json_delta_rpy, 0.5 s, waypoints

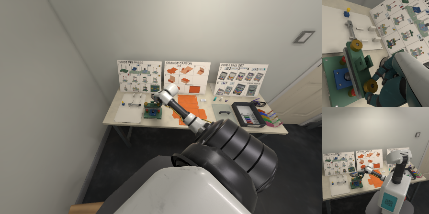R 469 -404 132, 0 0 -100, 100 -3 0, 14, tips 15 26 124, 15 67 125, 6 43 74, -10 40 66, -21 39 60. Base. Head -41 51. Camera 47 -57 763, 47 -41 -78, -66 -75 0

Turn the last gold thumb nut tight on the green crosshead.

{"arm": {"position": {"x": -0.8, "y": 0.5, "z": -0.5}, "rotation": {"roll": 0.1, "pitch": 0.1, "yaw": -50.2}, "grip": 0.00, "thumb": {"thumb_x": 1.9, "thumb_y": 14.8, "thumb_z": -3.8}, "index": {"index_x": 2.0, "index_y": -13.0, "index_z": -3.8}, "middle": {"middle_x": 0.0, "middle_y": 0.5, "middle_z": -4.1}, "ring": {"ring_x": 0.0, "ring_y": 0.0, "ring_z": -4.1}, "little": {"little_x": 0.9, "little_y": 0.4, "little_z": -4.1}}, "base": {"forward": -0.1, "left": 0.1, "turn_left": 0.0}}
